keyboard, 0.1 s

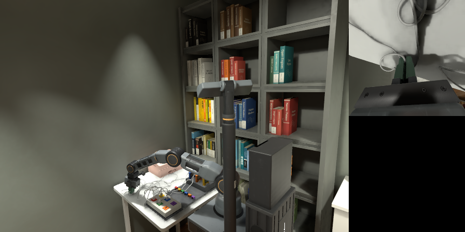R -344 739 1259, -20 98 10, 87 22 -44, 3. Base. Camera 762, -1 18 98, 100 6 0

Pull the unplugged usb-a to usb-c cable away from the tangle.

> x2
